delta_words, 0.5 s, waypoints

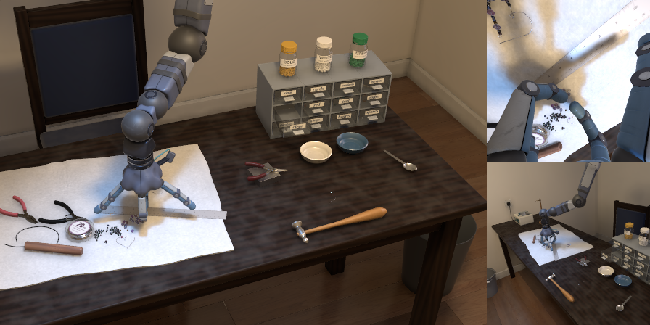R -216 1169 1371, 0 100 0, 7 0 -100, 10, tips 0 -13 132, 114 0 129, 0 13 133, -112 0 132. Base. Camera 1202, 1 60 80, 100 -2 0

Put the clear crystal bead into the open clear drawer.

R right 3 down 30 near 1 ccw 1 close 1t500501500i500500500m500499500r496500496 B500500500
